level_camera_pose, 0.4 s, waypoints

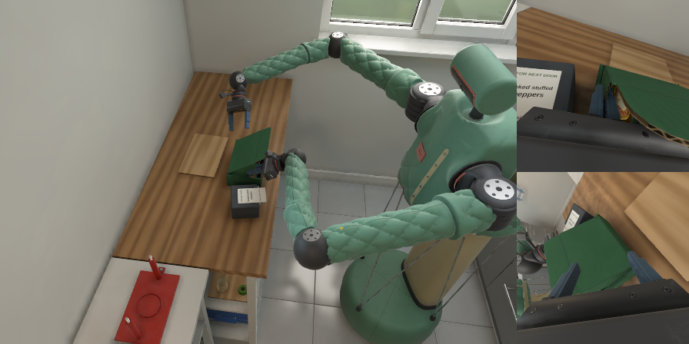R -81 1111 1298, 1 65 -76, -75 51 42, 87. L -28 1178 1090, -87 48 12, 12 -3 99, 3. Base. Camera 1274, 0 73 68, 100 0 0
R480778575501565424425551542087 L493795522413548512512497599003 B500500500

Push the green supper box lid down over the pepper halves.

R474784558530559425424562518090 L493795522413548511512497599005
